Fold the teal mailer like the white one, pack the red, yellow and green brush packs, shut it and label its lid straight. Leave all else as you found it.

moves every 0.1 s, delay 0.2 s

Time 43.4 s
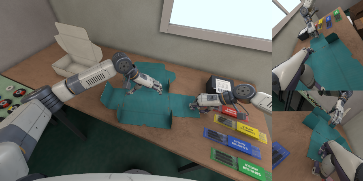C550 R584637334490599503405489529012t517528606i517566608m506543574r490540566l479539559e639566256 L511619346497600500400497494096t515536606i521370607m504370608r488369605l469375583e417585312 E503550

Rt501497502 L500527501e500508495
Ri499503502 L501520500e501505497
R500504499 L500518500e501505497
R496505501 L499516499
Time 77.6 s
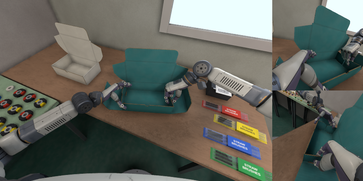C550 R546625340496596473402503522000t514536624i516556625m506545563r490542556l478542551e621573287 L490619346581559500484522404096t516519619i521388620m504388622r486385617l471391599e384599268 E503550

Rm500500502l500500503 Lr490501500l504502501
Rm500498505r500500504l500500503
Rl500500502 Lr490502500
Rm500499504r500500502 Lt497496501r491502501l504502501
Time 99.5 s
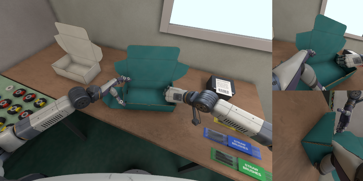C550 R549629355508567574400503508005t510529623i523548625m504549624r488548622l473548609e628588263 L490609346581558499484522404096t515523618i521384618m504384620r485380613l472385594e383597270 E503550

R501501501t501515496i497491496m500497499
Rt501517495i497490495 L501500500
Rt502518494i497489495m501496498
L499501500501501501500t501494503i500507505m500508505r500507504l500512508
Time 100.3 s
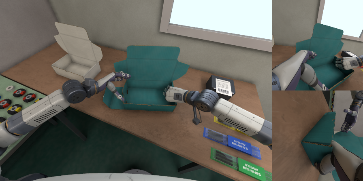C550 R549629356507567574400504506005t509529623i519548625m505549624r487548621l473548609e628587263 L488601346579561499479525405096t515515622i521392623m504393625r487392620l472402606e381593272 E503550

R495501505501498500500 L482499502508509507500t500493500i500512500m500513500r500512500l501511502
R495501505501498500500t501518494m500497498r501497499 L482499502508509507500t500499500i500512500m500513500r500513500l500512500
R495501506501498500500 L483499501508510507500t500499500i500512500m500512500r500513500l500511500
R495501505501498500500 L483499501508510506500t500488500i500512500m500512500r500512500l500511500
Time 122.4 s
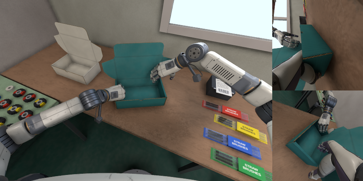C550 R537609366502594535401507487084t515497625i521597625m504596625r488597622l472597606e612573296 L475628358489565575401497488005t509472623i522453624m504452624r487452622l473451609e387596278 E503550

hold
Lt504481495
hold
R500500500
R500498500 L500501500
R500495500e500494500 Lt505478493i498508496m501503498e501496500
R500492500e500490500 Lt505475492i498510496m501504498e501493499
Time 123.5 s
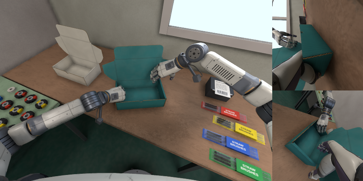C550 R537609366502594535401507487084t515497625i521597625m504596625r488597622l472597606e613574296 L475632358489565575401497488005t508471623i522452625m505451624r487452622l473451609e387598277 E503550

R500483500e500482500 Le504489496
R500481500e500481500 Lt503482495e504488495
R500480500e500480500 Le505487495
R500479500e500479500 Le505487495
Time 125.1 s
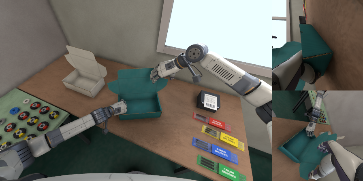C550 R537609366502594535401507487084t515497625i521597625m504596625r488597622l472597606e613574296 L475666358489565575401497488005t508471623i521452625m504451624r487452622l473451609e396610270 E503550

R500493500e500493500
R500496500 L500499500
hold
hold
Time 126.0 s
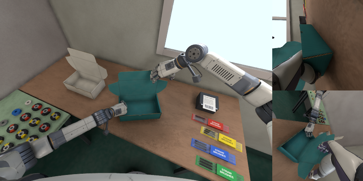C550 R537609366502594535401507487084t515497625i521597625m504596625r488597622l472597606e613573296 L475669358489565575401497488005t508471623i521452625m504451624r487452622l473451609e397611270 E503550

E452519
Lt501482495 E434526
E437525
hold
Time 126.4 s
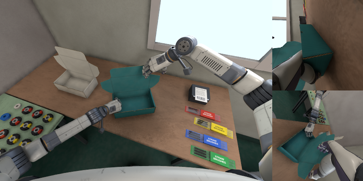C552 R521608370498594535403507476084t515497625i521597625m504596625r488597622l472597606e605572309 L461669355480565573403497477005t508471623i521452625m504451624r487452622l473451609e394610258 E496553

hold
hold
hold
hold
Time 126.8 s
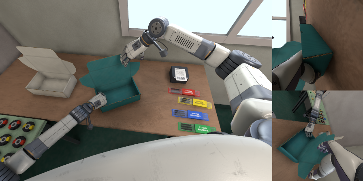C556 R497607373492594534409507459084t515497625i521597625m504596625r488597622l472597606e590571328 L440668347468566568409497460005t507471623i521452625m504451624r487452622l473451609e391609240 E486557

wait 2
R496495496499506504500t500507500i500491500m500492500r500493500l500496502
R492491492498512507500t500511500i500487500m500488500r500489500l500493503 L501500499500499500500
R490489489498515508500t500510500i500487500m500488500r500489500l500492503
R489488489499516508500t500510500i500487500m500488500r500489500l500489501
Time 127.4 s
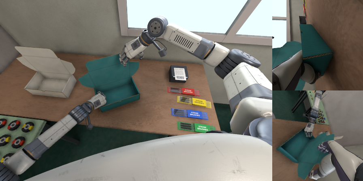C557 R496607372491594534408505462080t515499625i521594625m504594625r488595622l472596606e590572328 L439668347467566568409497459005t507471623i521452625m504451624r487452622l473451609e391609240 E486557

R490489490499516508500t500510500i500488500m500488500r500488500l500488500 L500499500
R490490491498515508500t500509500i500488500m500488500r500488500l500490500 L501500499500499500500
R490490491498515508500t500509500i500495500m500495500r500493500l500489500
R490489490499515508500t500510500i500496500m500495500r500494500l500495500
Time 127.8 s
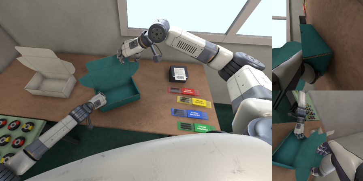C556 R491602368488593534402493484049t515513625i521576625m504577626r488579622l473582609e593573326 L440668347467566568409497459005t507471623i521452625m504451624r487452622l473451609e392610239 E486557

R490489490499515508500t501505499i500496499m500497499l500495500 L501500499
R489489490498515509500t500503500i500498500m500498500l500498500 L501500499500499500500
R489489490498515509500t501507499i500497500m500498500
R489491491498516508500t501515497i500494499m500496499 L501500499
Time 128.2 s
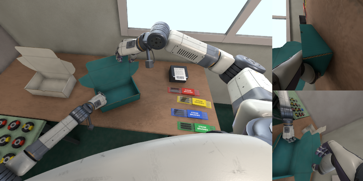C556 R487597364485592535402481506030t515524625i521568625m504569625r488570622l472573609e594575324 L440668347466566568409497458005t507471623i521452625m504451624r487452622l473451609e392610239 E486557

R487493496498516508500t499500500i500501500m501500500
R485497502498515508500t499495501m500502500 L500500499500499500500
R484499504498515508500
R484500505499516508500 L500500499
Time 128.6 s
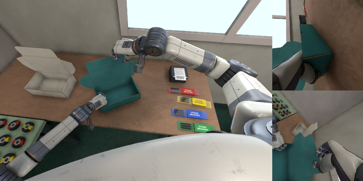C556 R482593361481591536409470528017t516533623i521564624m504566625r488569622l473571609e591580324 L440668346466566567410497457005t507471623i521452625m504451624r487452622l473451609e393611238 E486557

R484499504499516508500 L501500499500499500500
R484499504499515508500 Lt500482494
R484499504499515508500e475515499
R484499505499515508500
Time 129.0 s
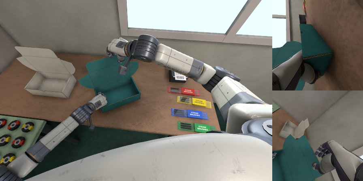C557 R475593363479590539422461549027t515526624i521568625m504569625r488569622l473571609e582588323 L440668346465566567410497456005t507471623i521452625m504451624r487452622l473451609e394612237 E486557

R483500505498515508500 L501500499500499500500
R483500504498515508500
R484499504499516508500 L501500499
R485499504499515508500
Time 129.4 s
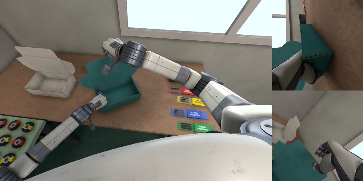C557 R468592365477588541440454565028t515526624i521568625m504569625r488569622l473571609e570595322 L441668346464566566411497455005t507471623i521452625m504451624r487452622l473451609e394612237 E486557

R490499503499509505500
Ll499500500
L501499500
hold
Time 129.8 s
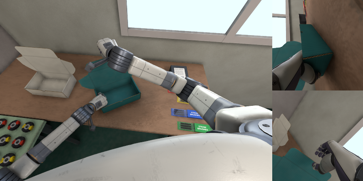C556 R462592366476587544459450576028t515526624i521568625m504569625r488569622l473571609e559599320 L441668345464566566411497455005t507471623i521452625m504451624r487452622l473451609e395612237 E486557

hold
hold
hold
R500499500
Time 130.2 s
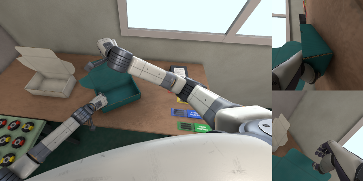C557 R462592367476587544459450576028t515526624i521568625m504569625r488569622l473571609e559599320 L441668345464566566411497455005t507471623i521452625m504451624r487452622l472451609e395612236 E486557

hold
hold
hold
R498509504t500505500i500496500m500495500r500494500l500495500
R497517508
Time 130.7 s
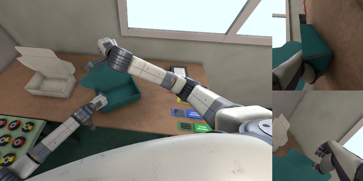C557 R462592367476587544459450576028t515526624i521568625m504569625r488569622l473571609e559599320 L441668345464566566411497455005t507471623i521452625m504451624r487452622l472451609e395613236 E486557

R497521510t500505500i500496500m500495500r500494500l500495500
R497520511t500504500i500496500m500495500r500494500l500495500e503503497
R497521510t500504500i500496500m500495500r500494500l500495500e503502498
R497519509500499500500t500504500i500496500m500495500r500494500l500495500e502503497
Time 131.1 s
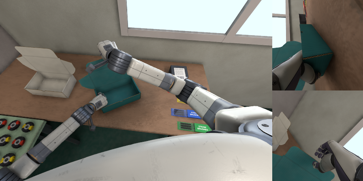C557 R461597369476587544459450576018t515531624i521564625m504564625r488563622l473566609e559601319 L441668345464566566411497455005t507471623i521452625m504451624r487452622l472451609e395613236 E486557

R498512506t500504500i500496500m500495500r500494499l500494500e501503497
Rt500505500i500496500m500495500r500494499l500494500e500501499
R500500500t500499500i500495500m500495500l500498500
Rt500499500i500495500m500495500r499500500l500500499
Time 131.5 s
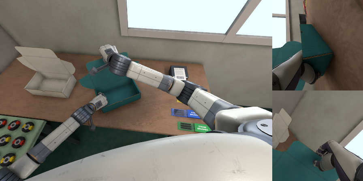C557 R460605373476587543458450576008t515535625i521559625m504557625r488555622l472559609e560602318 L441668345464566566411497455005t507471623i521452625m504451624r487452622l472451609e395613236 E486557

Ri500495500m500496500r500501500 Ll501500500
Rt500503499i500499500m500500499r500499500l500499500
Rt501515495i499494497m500498498
R501501498502500500500t503527489i499488494m501495497r501497499
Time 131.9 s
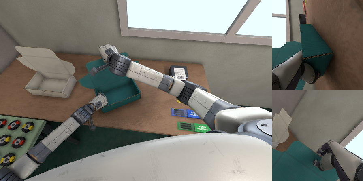C556 R460605373476587543458450576004t515534625i521554626m504551626r487554622l472558609e560602318 L441668345464566566411497455005t507471623i521452625m504451624r487452622l473451609e395613237 E486557

R505504489507500503500t504532485i499485493m501492496r501495498l501497499
R511507478512500507500
R514510472514500509500t503529486m500491495l501497499
R515512471515501509500i499485493e525523467
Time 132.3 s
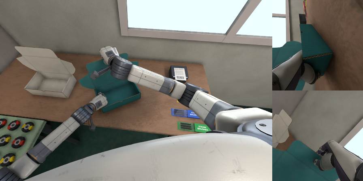C557 R461605370473583549459444573000t515539623i521553625m504552625r488552622l472557609e561604316 L441668345464566566411497455005t507471623i521452625m504451624r487451622l473451609e395612236 E486557

R514514473515501508500t503528487m501491496r501495498 L500500500t501481494
R513515475515500508500 Lt502479493i499510496m500504498
R509515484515500509500 Lt501483495i499508497m500503499
R505514493514501509500
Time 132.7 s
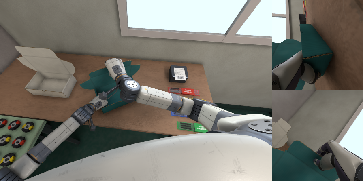C556 R466608359464566566467425558000t515540623i521553625m504552625r488552622l473557609e571613304 L441668346464566566411497455005t507471623i521451625m504451624r487451622l473451609e395613237 E486557

R502515498514501508500e503510480 Lt501481494i500509496m501504498
R502516500514501508500 Lt501479493i500510495m501505497
R501517501514500509500 Lt502476492i499512495
R501518502514500509500 Lt502475490i498512494r502505497
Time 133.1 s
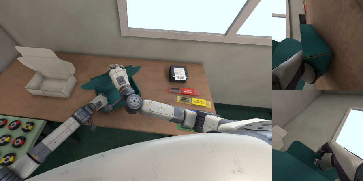C556 R468610355457546578477411539000t515540623i521553625m504552625r488553622l473557609e576619293 L441668346464566566411497455005t507471623i521452625m504451624r487451622l473451609e395613237 E486557

R501519503514500509500 Lt502475491
R500520504514500509500t503526488m501490495r501494497l499498500
R499520505514500508500
R499520506514500508500
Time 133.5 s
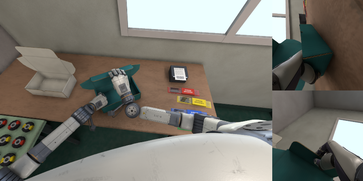C556 R468614355453522586489402519000t515540623i521553625m504552625r488553622l473555609e575620290 L441668346464566566411497454004t507471623i520452625m505451624r487451622l473451609e395613237 E486557

R497524509514500509500
R496524511513500508500
R498512507503500502500t503527487i499487494r500496498l501499500
R501497501492500496500 Lr501504498
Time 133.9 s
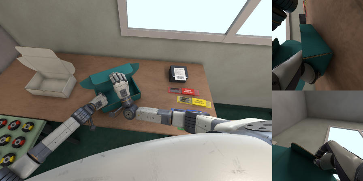C556 R467621357452497588501400497000t516539624i521552624m505552625r488552621l472555609e567620293 L441668346464566566411497454004t507471623i520452625m505451624r488451622l473451609e395613237 E486557

R504489497486500493500
R504487496486500493500 Lt501478492i499511495
R502487498486500493500 Lt502475491i499512494
R500489500486500493500 L500500500500500500500
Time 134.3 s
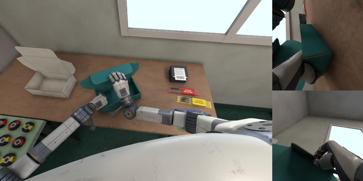C556 R467619357452507588496400506000t516539624i523551624m506551624r488551620l473554609e567620293 L441668345464566566411497455004t507471623i520452625m505451624r488451622l473451609e395613237 E486557

R500489501486500493500
R501489500488500493500 Lt502479493i502511496m500504498r500504498
R500492499493499496500 Lt501484495i503508497m500503499r500503498l499500500
R500497499497499499500 Ll499501500
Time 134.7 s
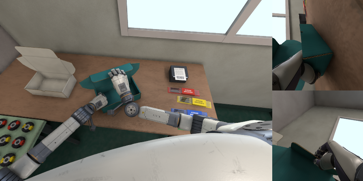C557 R468615357454530584486404526000t516539624i523551624m506551624r488551620l473554609e574621288 L441668345464566566411497454004t507471623i517452624m505451624r488451622l473451609e395613236 E486557

Lt501482494m500503498r501503499
Lt501479493i499509496m500504497l500501500
Rt502522490i498491496m500494496r500498499 Lt501484495i499507497m500504498r501502499
Rt501508498i499497499m500498499r500499500 Lt500494499i499502499m500501500r500501499
Rt500499500i500501500m500501500r500501500l500501500 Lt500501500i500499500m500499501r500499500l500498500
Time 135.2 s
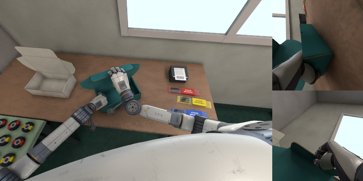C556 R468614356455534582483406530000t516539624i522551624m506551624r488551620l473554609e575621287 L441668345464566566411497454005t508471623i522451625m504451624r488451622l472451610e395613236 E486557

Rt500497500i501503500m500503500r500503500l500504500 Lt500503500i500496500m500497500r499496500l499497500
Rt500496500i501505500m500505500r500504500l500506500 Lt500505500i501493501m500495500r499493501l499495500
Rt499484499i502519501m500519501r500513500l499515500 Lt504515500i500478500m500480501r500478500l499476500
Rt499474500i500527500m499528501r500524501l498521502 Lt507527500i500469500m500470501r500474500l500468500
Rt499474500i499527501r500527501l499525501 Lt508526499i499476499m500476500r501481499
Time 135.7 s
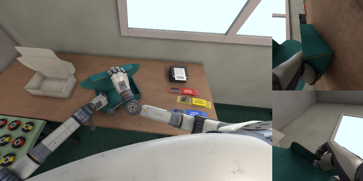C557 R468614356455534582483406530007t516534624i523557624m506556625r487555621l473559609e575621287 L441668345464566566411497454015t508476623i522445625m504446625r486444622l471446610e395613236 E486557

Ri497517500m499517499r500518501l499519499 Lt507519499i499488500m500487500r501489499l502488499
Rr500512500l501510498 Lt502500500m500495500r501493499l501495499
Rm499505500l501504499 Lt499493501r500495500
Lt498492501
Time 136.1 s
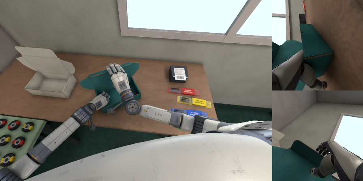C556 R468614356454534582483406530064t515507624i522587625m505585625r487584622l472587610e574621287 L441668345464566566411497455072t517505623i521417625m504418626r487420622l472416610e395613236 E486557

Lt499496501
hold
hold
Lt500499500
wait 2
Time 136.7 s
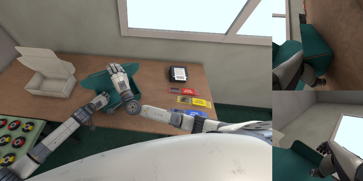C556 R468614356454534582483406530068t515505624i521588625m504589625r487588622l472590609e574621287 L441668345464566566411497455063t515495625i521417626m504417626r487416622l472414609e395613236 E486557

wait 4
R501500498 L500499500
R506496489 L500491499
R512491479 L501482498
R517487469 L502473494t500498500
R522487466499501500500 L502468490t500495500
R531495479495503499500 L503465488
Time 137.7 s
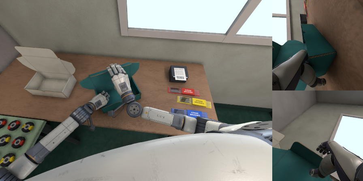C557 R470612352454534582483406530068t515505624i521588625m504589625r487588622l472590609e578621285 L441664345464566566411497455063t515495625i521417626m504417626r487416622l472414609e394612236 E486557

R541505497490505498500e533490489 L502467488
R547512506486506498500e537485493 L500474492500498497500
R549513509486507497500 L498483496499495493500
R548514509486507497500 L496489498499494491500
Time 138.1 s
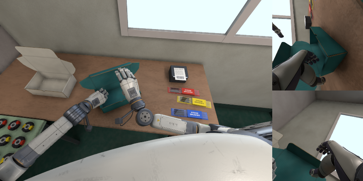C556 R483610343458541581483409538068t515505624i521588625m504589625r487588622l472590609e589619278 L442650340464566566411497454059t516491625i521417626m504416626r487416622l472414609e388607234 E486557

R548513509485507497500 L494492499499493490500
R548513509485507497500e534473499 L494494499499493489500
R548513509485507497500e534469502 L494494500498493489500
R548514509486507497500e532467502 L494494500498493489500
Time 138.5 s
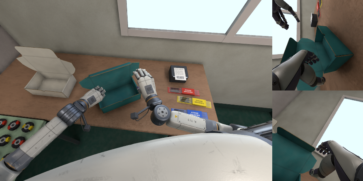C556 R504617347468560574485420558068t515505624i521588625m504588625r487588622l472590609e605611275 L441644339467571563415507447058t516490625i521417626m504416626r487416622l472414609e387607231 E486557

R548514510486507497500e531465502 L493494500499493489500
R548513510486507498500e529462504 L493494499499493489500
R548513509485507497500 L494494499499493489500
R549514510485507497500 L494493500499493489500
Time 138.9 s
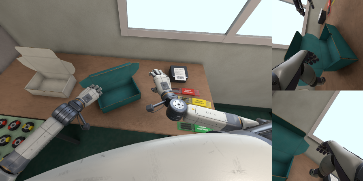C557 R525623350477575562488435575068t515505624i521588625m504588625r487588622l472590609e619597275 L438642338473577558423519439058t516490625i521417626m504416626r487416622l472414609e387607228 E486557

R549514510485507497500 L494493500499493489500
R549515510485507497500 L493494499498493490500
R548515510486507497500 L493494499498493490500
R547519510486507497500 L493494500499492489500
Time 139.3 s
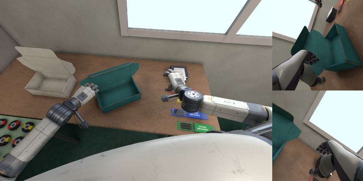C557 R546630354486588546494453588068t515505624i521588625m504588625r487588622l472590609e629579277 L436639338480582554434530431058t516490625i521417626m504416626r487416622l472414609e387607225 E486557

R544523509485507497500 L493494500499493489500
R544525509485507497500 L494494499499493489500
R544525510485506497500 L494494500499493489500
R543526509486506497500 L494494500499493489500
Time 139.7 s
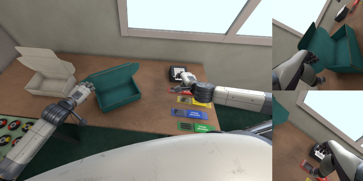C556 R566638357493596527502473596068t515505624i521588625m504588625r487588622l472590609e634565279 L433637338488585551447538424058t516490625i521417626m504416626r487416622l472414609e388608222 E486557

R544526511486507497500 L493494499498493489500
R540528515489505498500 L493494499498493489500
R534527518493503499500 L494494499499493490500
R520518512497502499500 L496496500500496494500
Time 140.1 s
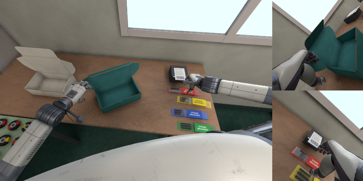C556 R585649361499600506511494599068t515505624i521588625m504588625r487588622l472590609e634563280 L431634337497588548463544418058t516490625i521417626m504416626r487416622l472414609e389608219 E486557

R507506505
hold
hold
hold
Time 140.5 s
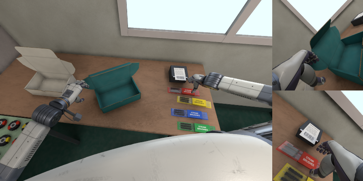C557 R595657366500600500514500599068t515505624i521588625m504588625r487588622l472590609e632567281 L429633337503588548472546416058t516490625i521417626m504416626r487416622l472414609e390609218 E486557

hold
R501516501500499500500t500506500i500494500m500495500r500496500l500495500 L498498500499497495500
R502530502500498500500 L495495499499494491500
R501533502t500505500i500495500m500495500r500495500l500495500e491523503 L493494499498492489500
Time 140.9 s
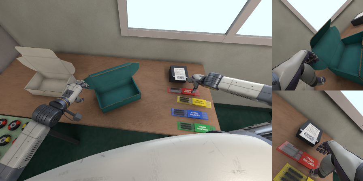C557 R595657366500600500514500599068t515505624i521588625m504588625r487588622l472590609e632567281 L429633337503588548472546416058t516490625i521417626m504416626r487416622l472414609e390609218 E486557

R500525502t500505500i500495500m500495500r500495500l500495500 L493494499498492489500
R500518501i500495500m500495500r500495500l500494500 L493495499499493489500
R500513499t500504500i500495500m500495500r500495500l500495500 L493494499499493489500
R500507499t500499500i500495500m500495500r500495500l500495500 L493494499499493489500
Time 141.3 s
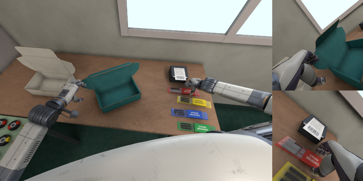C557 R595668367500600500512500599055t515512624i521581625m504582625r487583622l473583609e629576282 L427631337511588546487547413058t516490625i521417626m504416626r487416622l472414609e393611216 E486557

Ri499500500m500495500r500495500l500495500 L494494499499493489500
Ri500501500m500495500r500495500l500495500 L494495499499493489500
Rm500495500r500494500l500495500 L494494500498493489500
Rt500505500i500498500m500499500r500499500l500499500 L494495499498493489500
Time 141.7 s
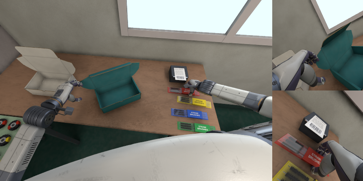C556 R595672367500600500512500599049t515513624i521577625m504577625r487576622l473576609e628578282 L425628336521586547504547412058t516490625i521417626m504416626r487416622l472414609e396612214 E486557

R500500498t501512499i500494499m500499499r500499499 L493494499499493489500
R499491493t501517498i500492499m500498499r500498499 L493494499499493489500
R499480489m500496499 L494494499499493489500
R499473487t500516498i500492499m500494499r500498500l500498500 L494495499498493490500
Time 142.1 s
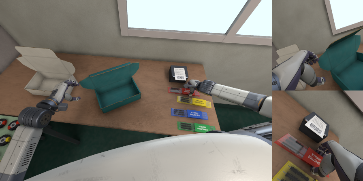C556 R595672366500600500512500599047t515514624i521576625m504575625r487574622l473573609e628578282 L422626336530583548521543412058t516490625i521417626m504416626r487416622l472414609e399614212 E486557

R495474486500499500500 L493495499498493490500
R479478490500497500500t499515498 L493495499499493489500
R461482495500495500500r501497499 L494495499499493489500
R450485498499493500500 L494495499499493489500
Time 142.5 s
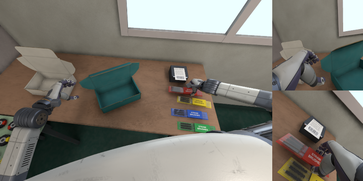C556 R594662361500600500512500599045t516515624i521575625m504575625r487574622l473572609e632569280 L420623335537579549536537414058t516490625i521417626m504416626r487416622l472414609e402617211 E486557

R448486498499492500500 L493495499499493489500
R447486498500492500500 L493495499498492489500
R447486497500493500500 L494495499498493489500
R448486498500493501500e483524514 L494495499499493489500
